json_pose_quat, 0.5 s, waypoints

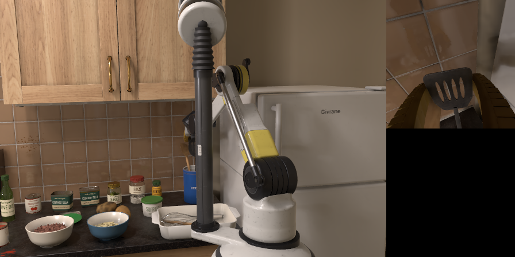R 609 639 287, 76 45 -47, 51 -86 1, 73. Camera -989 -427 625, 82 55 -15, 56 -83 -2
{"arm": {"position": [0.609, 0.639, 0.287], "rotation": [0.135, -0.825, -0.230, -0.499], "gripper": 0.073}}

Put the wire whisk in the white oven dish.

{"arm": {"position": [0.610, 0.639, 0.286], "gripper": 0.072}}
